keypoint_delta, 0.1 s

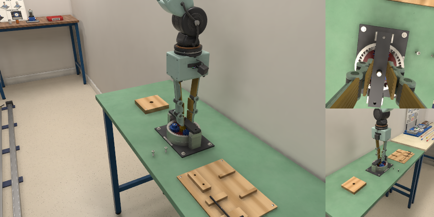R 83 480 827, 1 100 -1, -88 1 -48, 29. Base. Camera 575, 0 47 88, 100 0 0

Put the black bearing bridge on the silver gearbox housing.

R501501499472501487522501516 B500500500
